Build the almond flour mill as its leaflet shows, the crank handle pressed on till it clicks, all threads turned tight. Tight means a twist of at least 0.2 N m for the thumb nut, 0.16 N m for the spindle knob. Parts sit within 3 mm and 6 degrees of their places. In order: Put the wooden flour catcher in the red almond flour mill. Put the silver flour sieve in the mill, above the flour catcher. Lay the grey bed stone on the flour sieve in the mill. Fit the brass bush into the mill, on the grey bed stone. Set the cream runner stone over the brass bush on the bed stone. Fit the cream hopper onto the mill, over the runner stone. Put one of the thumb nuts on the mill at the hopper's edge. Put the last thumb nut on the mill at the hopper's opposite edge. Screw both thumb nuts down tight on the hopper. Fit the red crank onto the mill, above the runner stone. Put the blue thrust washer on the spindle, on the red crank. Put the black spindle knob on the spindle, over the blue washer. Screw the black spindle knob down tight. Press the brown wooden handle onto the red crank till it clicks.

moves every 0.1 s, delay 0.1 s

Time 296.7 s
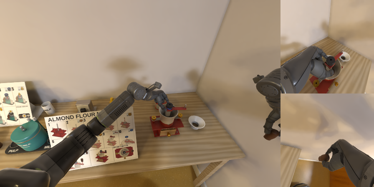C539 R627596309496599485597500475013t515527624i515565625m506545563r490543556l478541551e629544248 L537616364559577475460500408029t515482624i514420625m506457574r490460566l479461560e440607308

L522499487i501505500
L527499488i502507500
L529499501i503510500
L520499519i503513500
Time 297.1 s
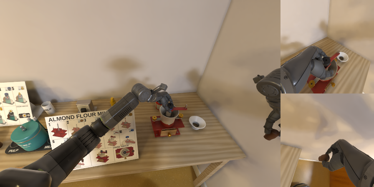C539 R627596309496599485597500475013t515527624i515565625m506545563r490543556l478541551e629544248 L546616362559577474460500408027t515482624i515423625m506457574r490460566l479461560e447606308

L502498524i501504500
L484499518i500499500
L475499512i499497500
L472499509
